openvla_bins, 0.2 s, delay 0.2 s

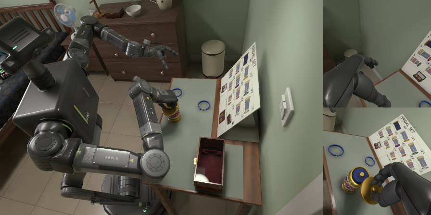R 35 -4 980, 18 62 76, 87 -46 16, 13, tips 14 31 124, 23 58 125, 7 59 125, -10 43 56, -22 42 51. L 52 -264 1141, 73 62 29, -48 77 -42, 95, tips 15 8 124, 24 -101 126, 6 -102 125, -10 -40 66, -21 -39 60. Camera 915, -18 -62 -76

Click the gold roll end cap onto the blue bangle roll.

129 121 134 128 128 128 0 128 128 128 128 128 128 128 128 128 128 128 128 128 128 128 128 128 128 128 128 128 250 128 128 128 128 128 128 128 128 128 128 128 128 128 128 128
